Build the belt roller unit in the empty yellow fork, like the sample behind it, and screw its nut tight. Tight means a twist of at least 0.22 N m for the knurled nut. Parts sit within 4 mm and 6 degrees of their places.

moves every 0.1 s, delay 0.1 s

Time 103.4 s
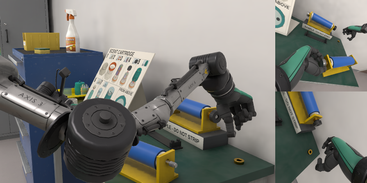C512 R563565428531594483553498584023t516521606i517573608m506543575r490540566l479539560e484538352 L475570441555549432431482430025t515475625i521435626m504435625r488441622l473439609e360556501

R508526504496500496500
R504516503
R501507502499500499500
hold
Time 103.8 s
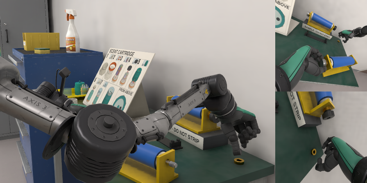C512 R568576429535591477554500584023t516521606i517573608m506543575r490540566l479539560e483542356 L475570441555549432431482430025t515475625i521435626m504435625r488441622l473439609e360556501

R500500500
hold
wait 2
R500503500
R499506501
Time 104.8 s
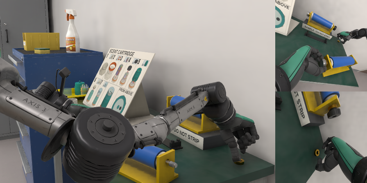C512 R568581430536591478553500585023t516521606i517573608m506543575r490540566l479539560e483543357 L475570441555549432431482430025t515475625i521435626m504435625r488441622l473439609e360556501

R500509501
R500507500
R500504500
R499504500
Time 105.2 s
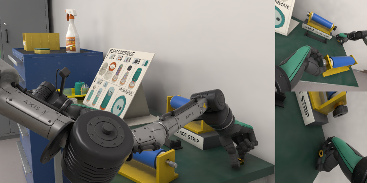C512 R568585430536591478553500585023t516521606i517573607m506543575r490540566l479539560e482544357 L475570441555549432431482430025t515475624i521435626m504435625r488441622l473439609e360556501

R499504499
R499504499
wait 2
Rt501505500i500496501
hold
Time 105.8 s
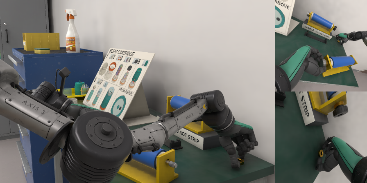C512 R568585430536591478553499585023t516521606i517573607m506543575r490540566l479539560e482544357 L475570441555549432431482430025t515475624i521435626m504435625r488441622l473439609e360556501

R499503500
Ri500495500
Rt500501500
Rt500501500i500495500
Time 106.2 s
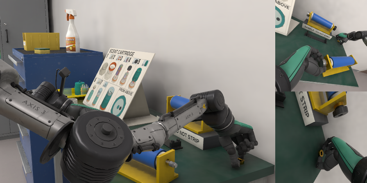C512 R568585431536591478553499585016t517525606i517570607m506543575r490540566l479539560e482544357 L475570441555549432431482430025t515475624i521435626m504435625r488441622l473439609e360556501

Rt500502500i500496501
Rt500503500i500496501
Rt501503500i501496501
Rt500499500i500500501
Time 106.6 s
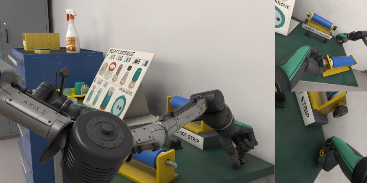C512 R567585431536591478553499585012t517527606i517566607m506543574r490540566l479539560e482544358 L475570441555549432431482430025t515475624i521435626m504434625r488441622l473439609e360556501

Rt500501499i500498499m500500499r500500499l500500499
Rt500504498i500496498m500500497r500500497l501500497
Rt501505498i501495498
Rm500500497r500500497
Rt501505499i501494499m500500497r500500497l501500497
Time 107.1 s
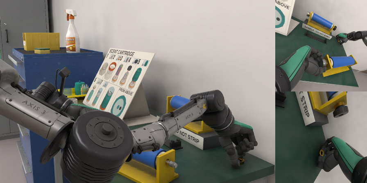C512 R567585430536591478553499585011t517528605i518565606m506543572r490540564l479539558e482544358 L475570441555549432431482430025t515475624i521435626m504434625r488441622l473439609e360556501

R500502499m500500497r500500497
Rm500500497r500500497
R500502499m500500497r500500497l500500498
hold
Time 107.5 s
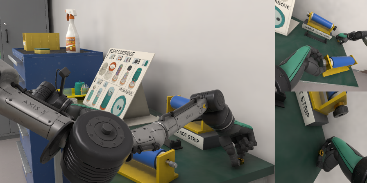C512 R567585430536591478553499585010t517529606i518565607m506543568r490540560l480539555e482544358 L475570441555549432431482430025t515475624i521435626m504434625r488441622l473439609e360556501

Rm501500497r500501497l500500498
R500502499
R500501499
R500500499m500501498r499501499l500501499
R500497499
R500493499
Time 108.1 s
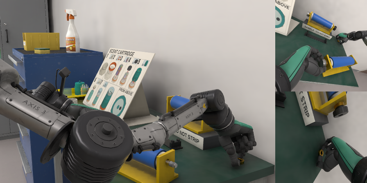C512 R567585430536591478553500585010t517529606i518565607m507543564r490541557l479539552e482544358 L475570441555549432431482430025t515475624i521435626m504434625r488441622l473439609e360556501

R500488499t500503499i500496499m500501499r500502499l500501499 Lt503485496i500509498
R499484498501500501500t500501499i500498500m500501500r500502500l500501500
R497481496503500502500m500500502r500501501l500501501
R493480492506499506500m500499503r500500502l500500502
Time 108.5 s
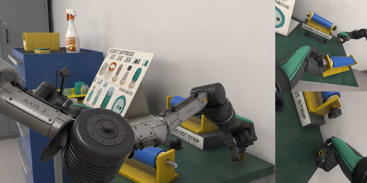C512 R567581430535591478553500585011t518529607i518564607m507545563r490542556l478541551e483543357 L475570441555549432431482430025t515475624i521435626m504434625r488441622l473439609e360556501

R488482486509498510500r500499502
R484485481513498515500
R481489476516498518500t500502499i501497499
R479491474518497520500t500503498i501496498m500501499r500500499l501500499
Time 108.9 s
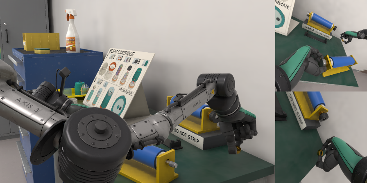C512 R563574426524597490552496585011t518529606i517565608m507544566r490542559l478541553e482541349 L475570441555549432431482430025t515475624i522435626m504434625r488441622l473439609e360556501

R478491474520497520500i501495498m500501498r500501498
R478491474520497520500t500504498l500501498
R478492473520497520500t500505498i501494498m500500498
R478492473520496520500r500501499e487501479
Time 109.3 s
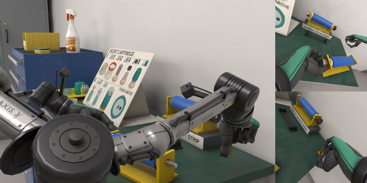C512 R553570416498599516551487585011t518529606i518565607m507545564r490542557l479541552e478540337 L475570441555549432431482430025t515475624i522435626m504434625r488441622l473439609e360556501

R478493473520497520500
R478493474520497520500
R477495474520497520500
R477495474520496520500
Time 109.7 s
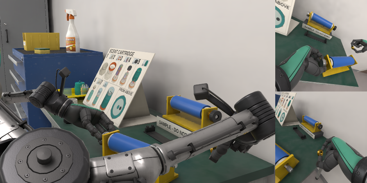C512 R542566406468584544552476582011t517529607i518564608m507545563r490543556l478542551e472542329 L475570441555549432431482430025t515474624i522435626m504434625r488441622l473439609e360556501

R477495474520497520500
R477498477519497519500
R477503481518497517500
R479509487515498514500
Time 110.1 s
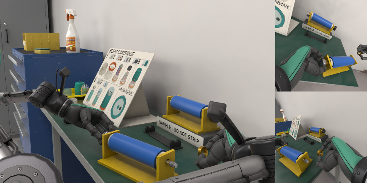C512 R532564397448559562556469577011t517529607i518564608m507545563r490543556l478542551e466548327 L475570441555549432431482430025t515474624i522435626m504434625r488441622l473439609e360556501

R481515494511499510500
R485517499506499506500t500504498i500495498
R490515502503499503500t500502499i500497499
R495511503t500501499i500498499m500500502r500499501l501499501
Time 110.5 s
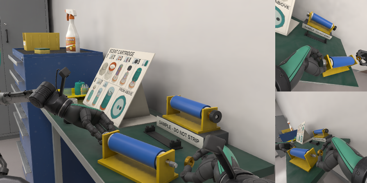C512 R525569395441543568559465573011t517529607i518564608m507545563r490543556l478542551e460555328 L475570441555549432431482430025t515474624i522435626m504434625r488441622l473439609e360556501

Rr500499502l501499502
Rm500500503
R499500500
Lt501486497i499510497m501506498
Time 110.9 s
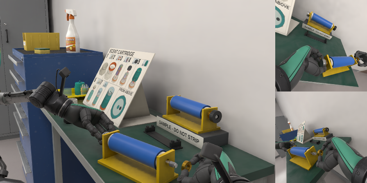C512 R524571395440543568559465573011t517529607i518564607m507545565r490542558l479541553e459557329 L475570441555549432431482430025t515474624i522435626m504434625r488441622l473439609e360556501

hold
hold
R499501501500499500500
R497501502500497500500
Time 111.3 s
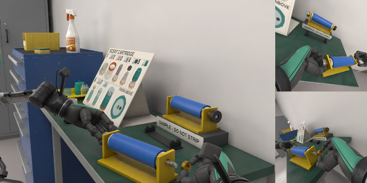C512 R524571396440543568558465573011t517529607i518564607m507545566r490542558l479541553e459557328 L475570441555549432431482430025t515475624i521435626m504434625r488441622l473439609e360556501

R496502504499496500500
R495502505499495499500
R495502505499496499500
R495502505499497500500
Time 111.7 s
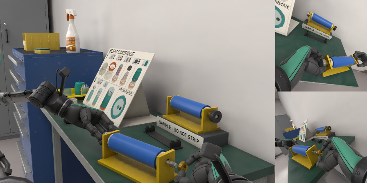C512 R522572397437544564555466577011t517529607i518564607m507545566r490542558l479541553e460556330 L475570441555549432431482430025t515475624i521435626m504434625r488441622l473439609e360556501

R495501504
R495500503500499500500
R496500503e498499496
R497499503
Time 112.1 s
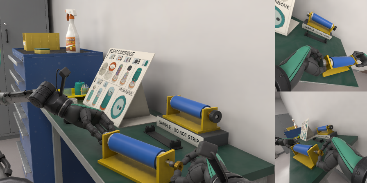C512 R520573399435544562552466578011t517529607i518564607m507545566r490542558l479541553e460557330 L475570441555549432431482430025t515475624i521435626m504434625r488441622l473439609e360556501

R497499503
R497499503
R495500503 Lt503485496m500505498
R495500504
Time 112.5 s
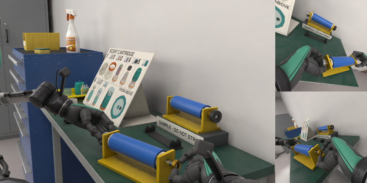C512 R519572400435544562552466578011t517529607i518564607m507545566r490542558l479541553e459557329 L475570441555549432431482430025t515475624i521435626m504434625r488441622l473439609e360556501

R494500505
R494499506
R494499505
R496500504
